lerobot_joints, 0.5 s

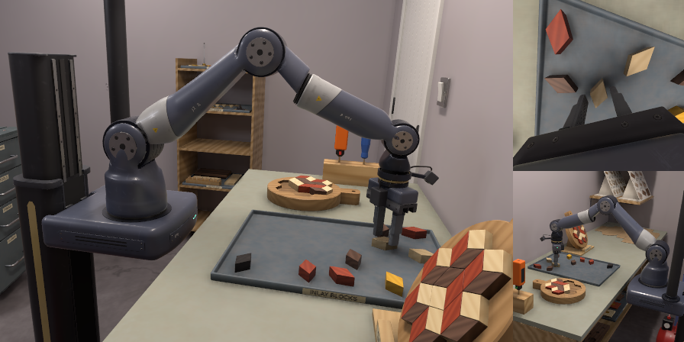R joints -2 59 54 0 67 -31, 655 19 36, 0 0 -100, 54 -84 -1, 44. Torso joints 515. Base. Camera 513 -855 404, -17 95 -27, 98 19 4
{"j1.pos": -1.7, "j2.pos": 59.4, "j3.pos": 54.1, "j4.pos": 0.3, "j5.pos": 66.7, "j6.pos": -31.0, "grip.pos": 40, "t1.pos": 514.6, "forward.pos": 0.0, "left.pos": 0.0, "turn_left.pos": 0.0}

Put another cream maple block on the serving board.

{"j1.pos": -1.7, "j2.pos": 59.7, "j3.pos": 54.1, "j4.pos": 0.3, "j5.pos": 66.4, "j6.pos": -30.6, "grip.pos": 4, "t1.pos": 514.7, "forward.pos": 0.2, "left.pos": -0.1, "turn_left.pos": 0.0}
